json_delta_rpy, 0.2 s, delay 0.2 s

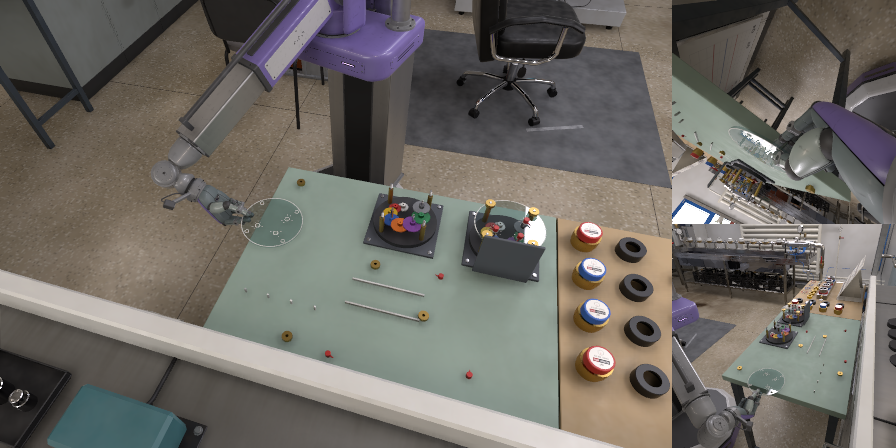R 644 106 9, -26 95 16, -5 16 -99, 0, tips 15 40 121, 24 54 121, 7 54 122, -8 29 69, -17 31 60. Base. Camera 1114 718 852, -52 -37 -77, -54 84 -4

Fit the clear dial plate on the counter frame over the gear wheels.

{"arm": {"position": {"x": -0.6, "y": 0.6, "z": 15.2}, "rotation": {"roll": 0.2, "pitch": -0.1, "yaw": 0.0}, "ring": {"ring_x": 0.1, "ring_y": 0.1, "ring_z": -1.0}, "little": {"little_x": 0.3, "little_y": 0.2, "little_z": -1.1}}}
